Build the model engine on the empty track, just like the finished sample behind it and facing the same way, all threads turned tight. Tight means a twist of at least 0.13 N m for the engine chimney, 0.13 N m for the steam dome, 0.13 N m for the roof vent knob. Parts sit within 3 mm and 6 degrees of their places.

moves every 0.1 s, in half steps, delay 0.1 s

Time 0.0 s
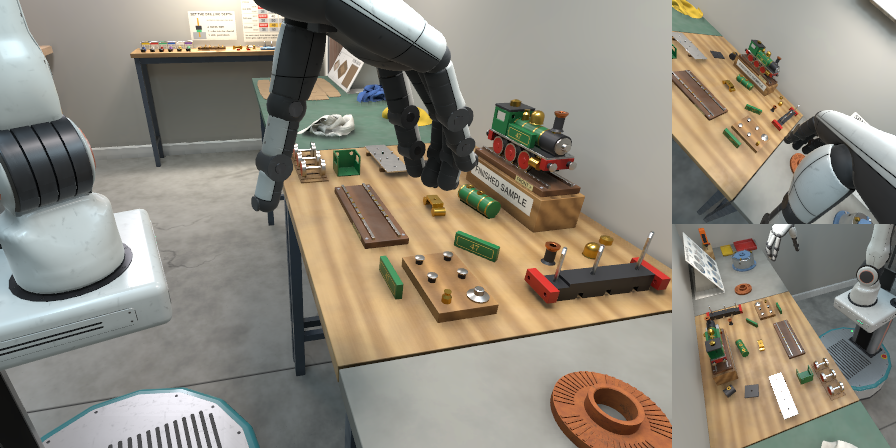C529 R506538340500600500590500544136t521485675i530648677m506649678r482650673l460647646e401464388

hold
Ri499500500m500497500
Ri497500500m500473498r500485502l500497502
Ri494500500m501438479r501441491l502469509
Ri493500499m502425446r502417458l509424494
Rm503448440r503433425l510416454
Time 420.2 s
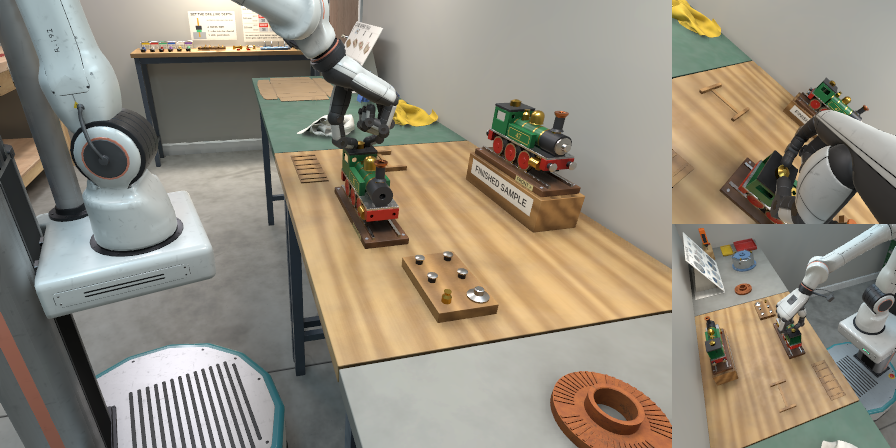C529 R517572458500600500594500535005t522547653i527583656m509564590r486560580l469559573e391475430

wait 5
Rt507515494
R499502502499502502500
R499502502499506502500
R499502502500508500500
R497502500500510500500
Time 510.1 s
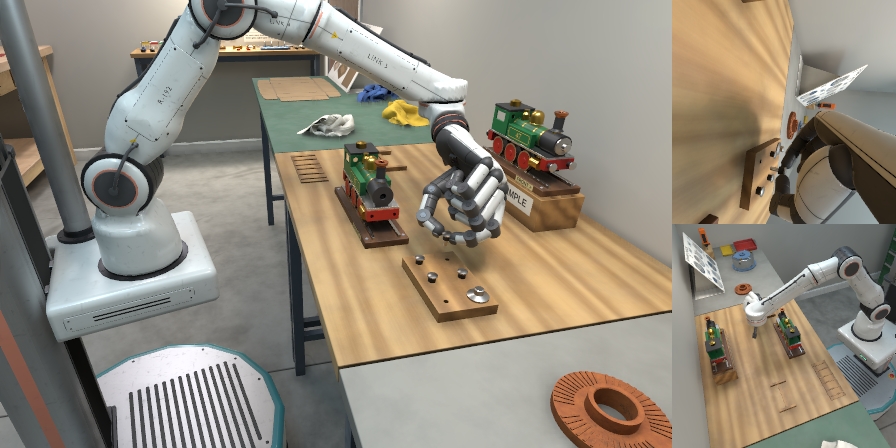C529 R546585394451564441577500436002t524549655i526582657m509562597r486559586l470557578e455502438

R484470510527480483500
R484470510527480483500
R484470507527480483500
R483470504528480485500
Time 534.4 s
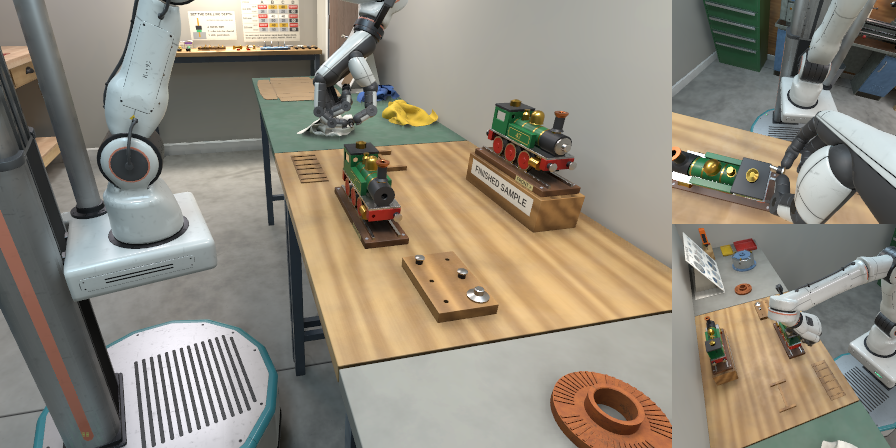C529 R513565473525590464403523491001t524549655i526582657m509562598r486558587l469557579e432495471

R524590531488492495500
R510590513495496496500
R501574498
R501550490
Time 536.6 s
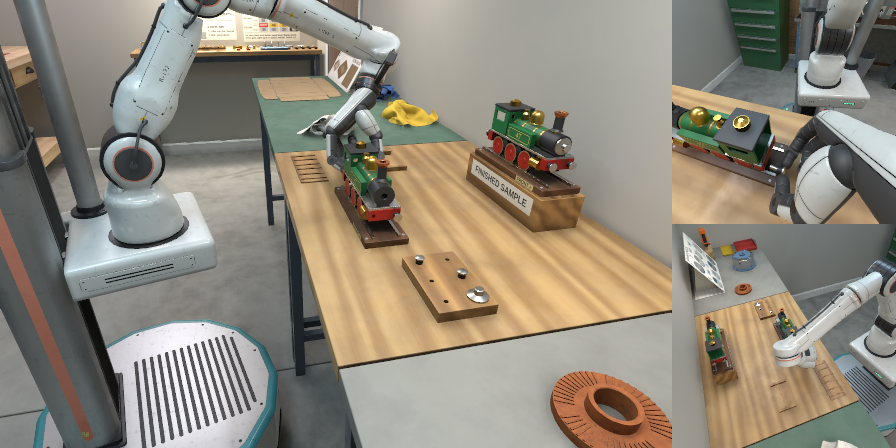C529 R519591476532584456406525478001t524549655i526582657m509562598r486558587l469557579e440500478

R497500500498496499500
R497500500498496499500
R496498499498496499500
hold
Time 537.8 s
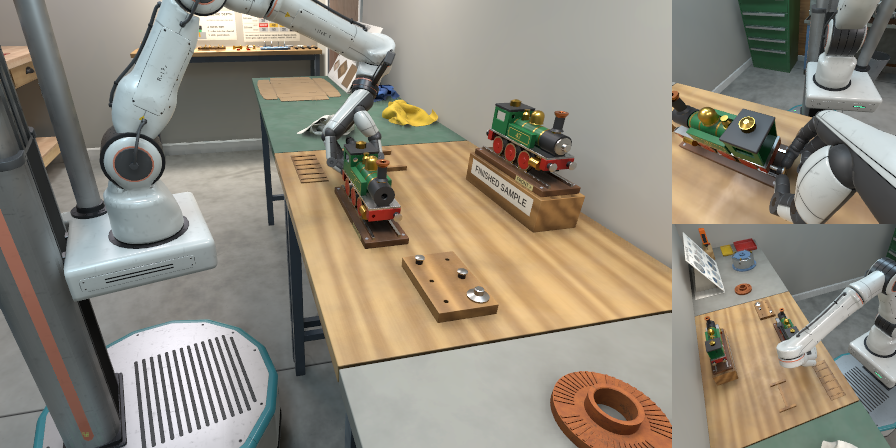C529 R520591474535582455407525472001t524549655i526582657m509562597r486559586l470557578e438499478

hold
hold
R498498496
R499498492
R501500490
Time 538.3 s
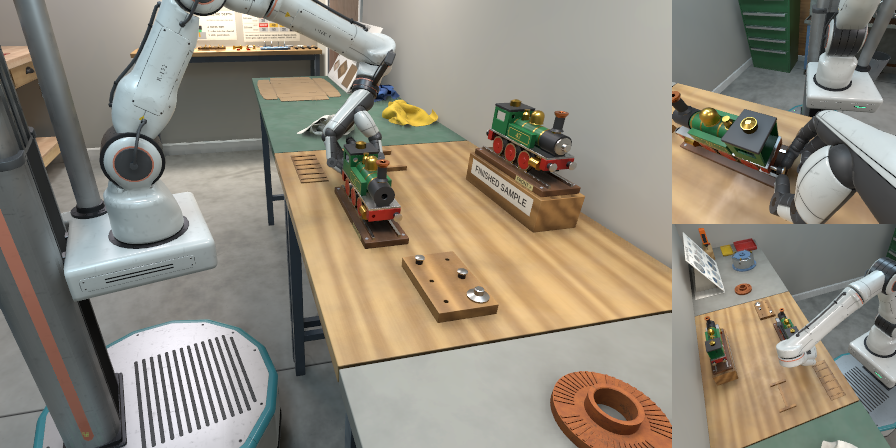C529 R520591473535582455407525472001t524549655i526582657m509562597r486559586l470557578e438499477

R502500491
R501498493
R499498492
R499498492
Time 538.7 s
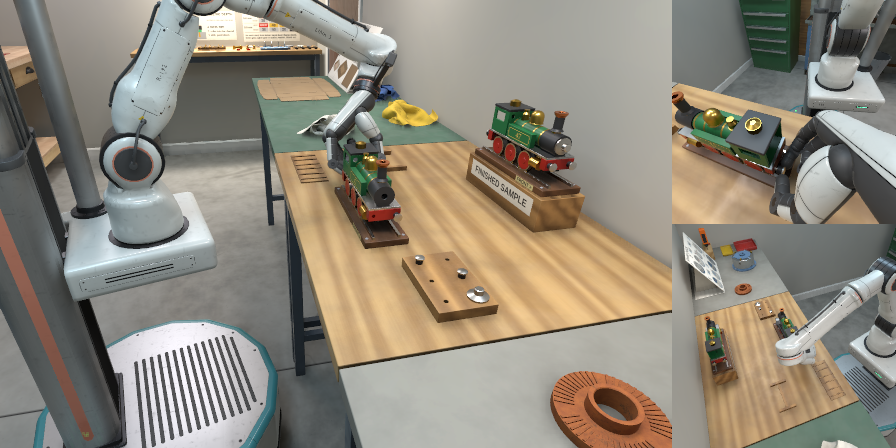C529 R520591472535582455407525472001t524549655i526582657m509562597r486559586l470557578e438499477

R499498494
R498498496
hold
hold
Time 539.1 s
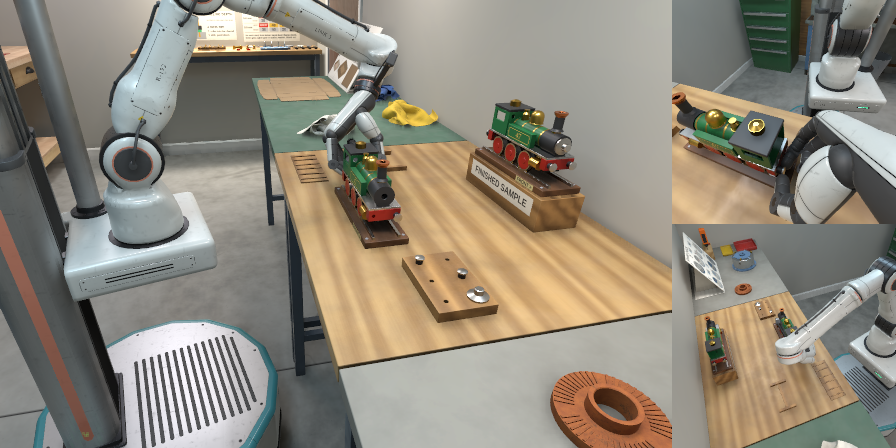C529 R520591471535582455407525472001t524549655i526582657m509562597r486559586l470557578e438498476

hold
Rt500501499i500499500
Rt500499500i500499500
Ri500501500
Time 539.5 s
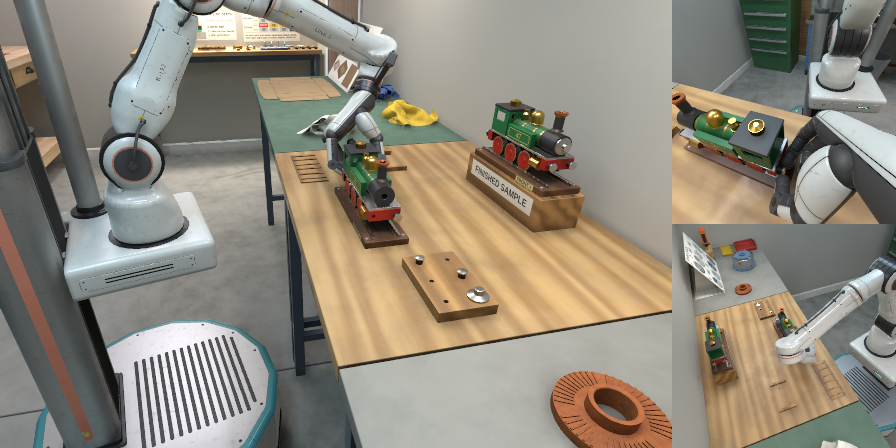C529 R520591471535582455407525472002t524548655i525582657m509562597r486559586l470557578e438498476

Rt500498500i500502500
Rt500498500i500503500
Rt500497500i499503500
Rt500496500i499506500m500500503r500499503l500499502
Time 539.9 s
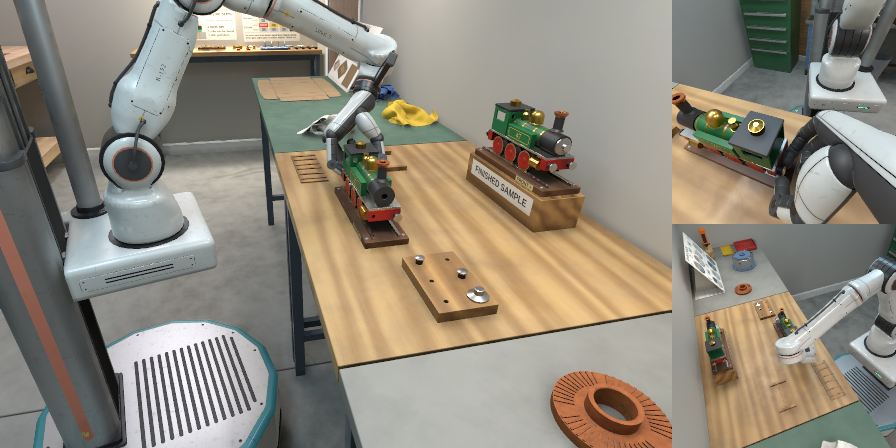C529 R520591471535582455407525472005t524546655i525585657m509562597r486559586l470557578e438498476

Rt500498500r500500503l500498503
Rt501499500m500500503r500500503l501498504
Rm500500503r499500503l500500502
R496494507m499500503r499500503l500500502
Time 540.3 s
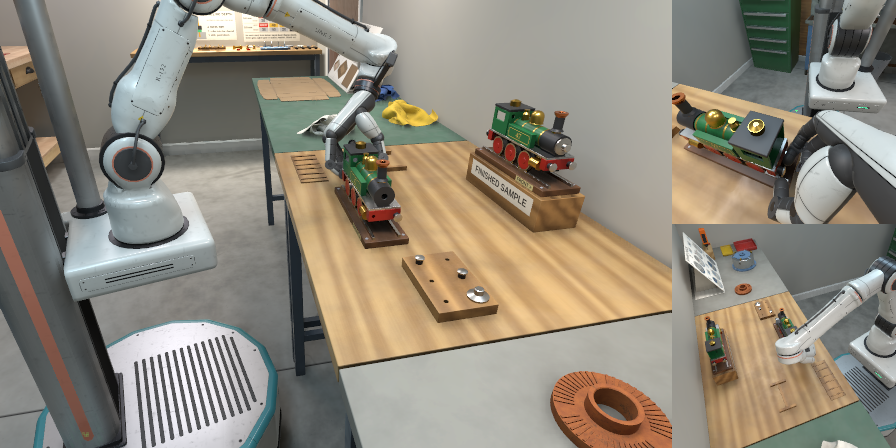C529 R520591470535582455407525472011t524543655i525590657m509562601r486558590l470555582e438498476

R491488524m499500503r500500503l500500502
R472476521503498500500i500499499m500500503r500499502l501500502
R444460498506494502500
R422448474507490504500r500499501
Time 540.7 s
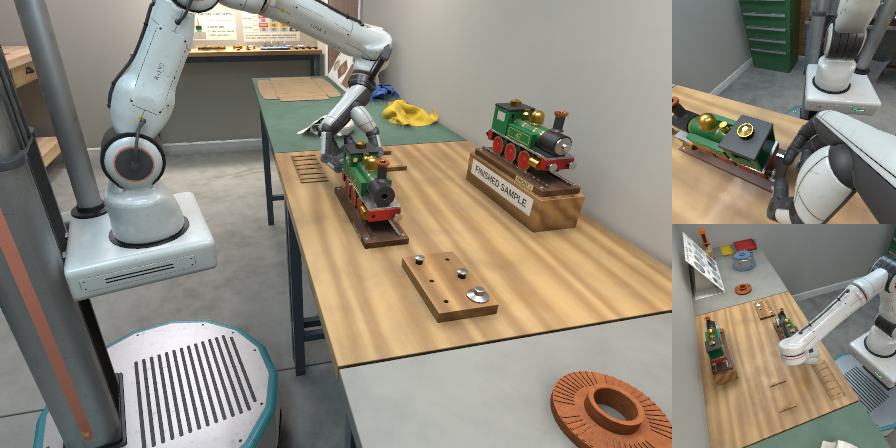C529 R516588474536583457408525471011t525543655i525590657m509561604r486558593l470555584e436497477

R410446464509488505500
R420448459512484510500
R440446453515478513500
R467450452518476515500
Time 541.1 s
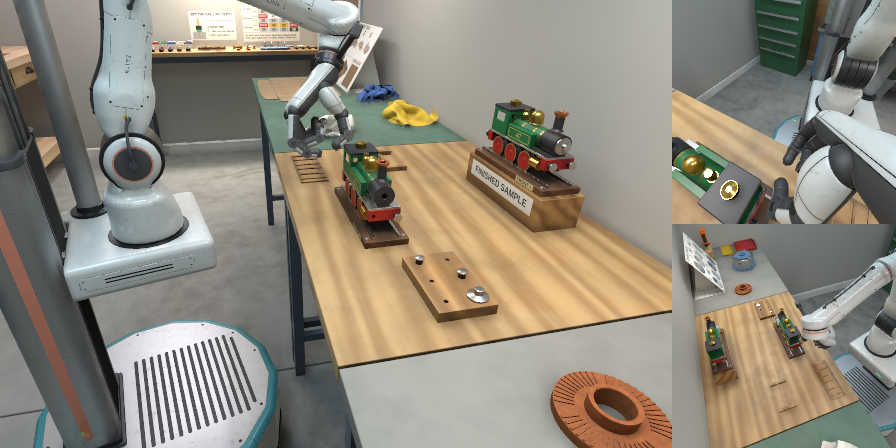C529 R499577467537588469411524462011t525543655i525590656m509561605r486557594l470555584e414489467

R492456454517474517500
R507462454516474518500
R514468455513474519500
R520474454512474520500
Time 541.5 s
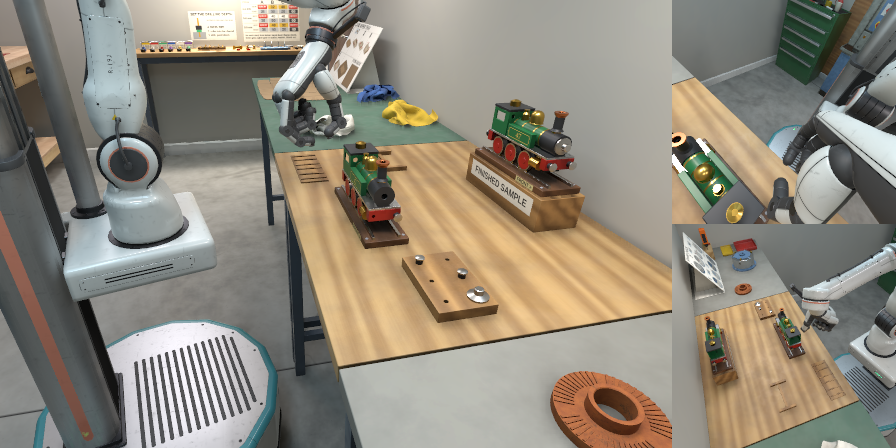C529 R497567457529595491419519445011t525543655i525590656m509561605r486557594l470555584e404488461

R523480454509474523500
R524486452506474524500
R524490455506474524500
R526492456505474522500
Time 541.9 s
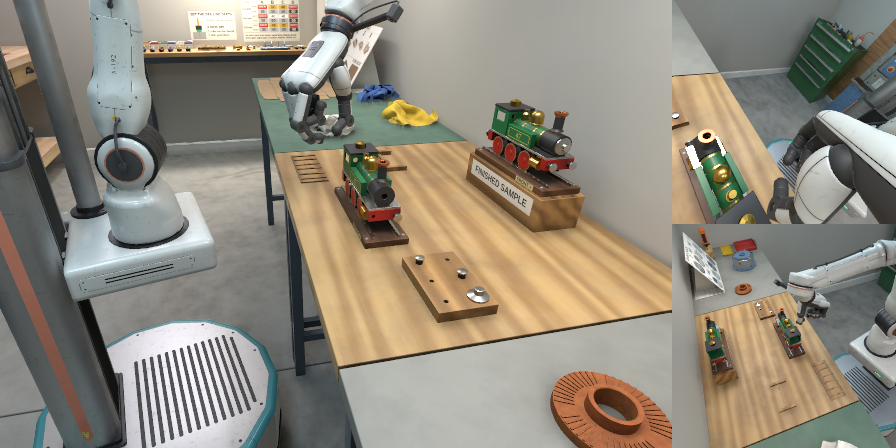C529 R501564449514599502428511432011t525543655i525590656m509561605r486557594l470555584e409488461

R526492456505472522500
R526492456505472522500
R526492456506474524500
R526492456506474524500
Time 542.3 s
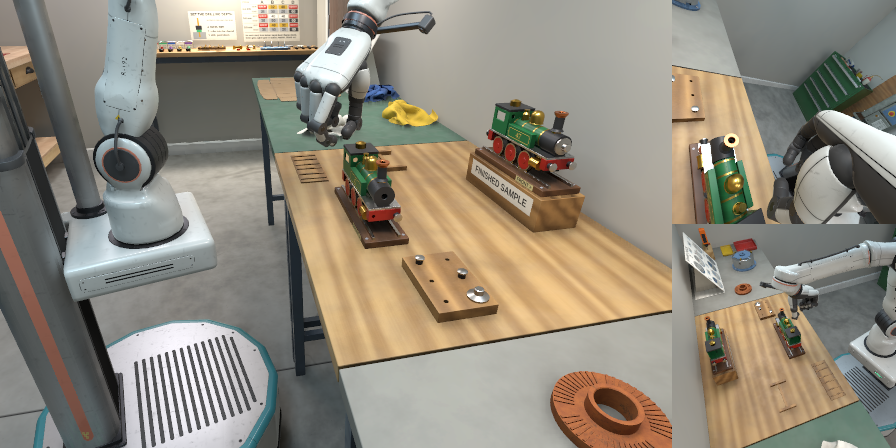C529 R506562439492599509444503417011t525543655i525590656m509561605r486557594l470555584e422491461

R526492456506472524500
R525492458505472522500
R525494461505474522500
R523494460506474524500
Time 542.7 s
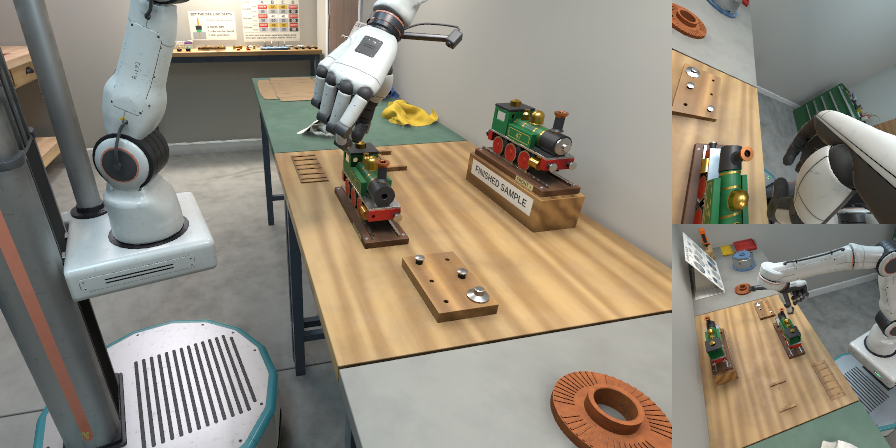C529 R510560431475596510460499409011t525543655i525590656m509561605r486557594l470555584e431493459

R523494460506472524500
R523492460508472522500
R525492461508474522500
R525494461506474524500
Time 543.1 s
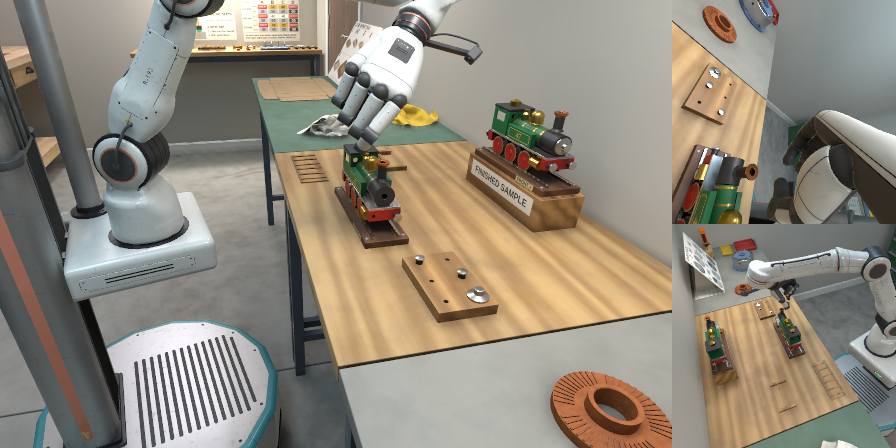C529 R514558421455589509479499402011t525543655i525590656m509561605r486557594l470555584e441499457

R526498459505472522500
R530506458505472522500
R537516455502472523500
R549532450498470524500
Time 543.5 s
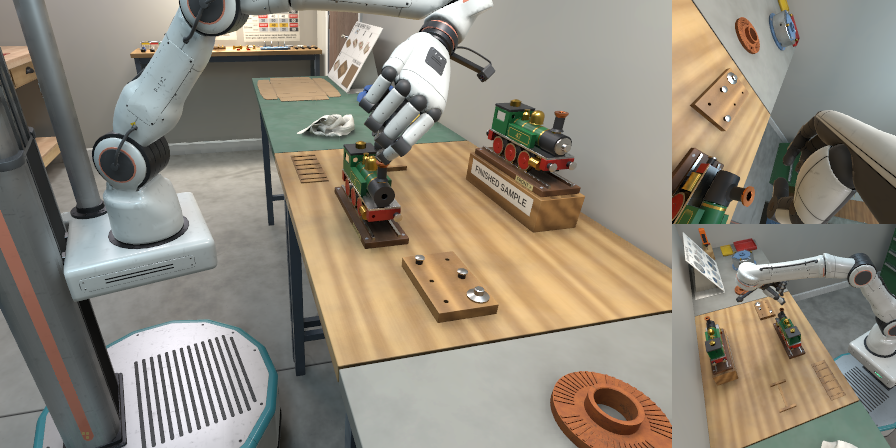C529 R520559412439579502499501400011t525543655i525590656m509561605r486557594l470555584e452505455

R556548448495470522500
R554566448493472520500
R543576452491472521500
R527582458490470518500
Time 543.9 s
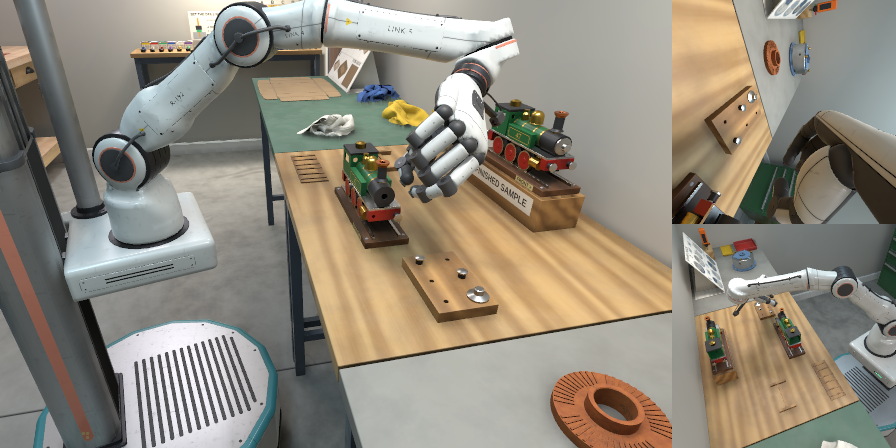C529 R532572398425564483523500403011t525543655i525590656m509561605r486557594l470555584e467520452

R514586465489472517500
R506578474491478511500
R503564484493484505500
R499538494497490500500
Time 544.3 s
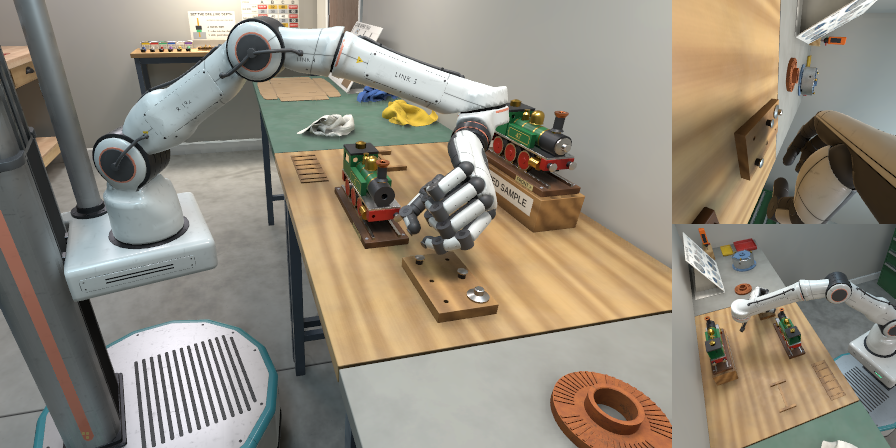C529 R535586391422554468537498407011t525543655i525590656m509561605r486557594l470555584e469523452

R497516500
hold
hold
hold
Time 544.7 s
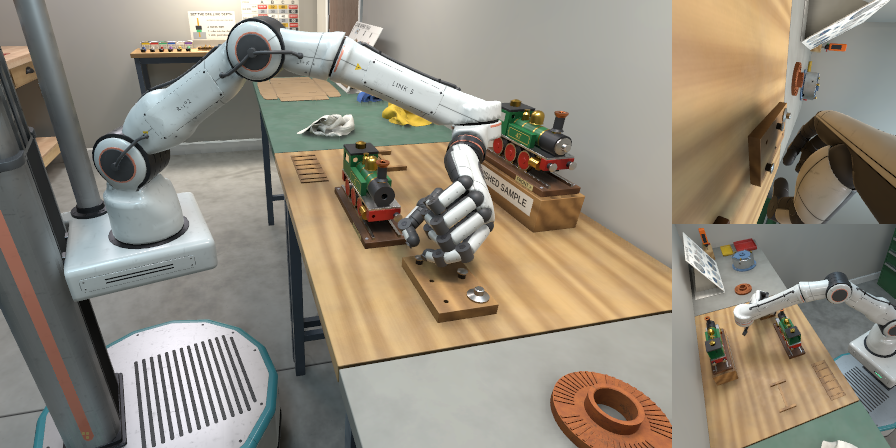C529 R535590391423554465540497408011t525543655i525590656m509561605r486557594l470555584e469523453

hold
hold
R497498503
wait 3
R497512500
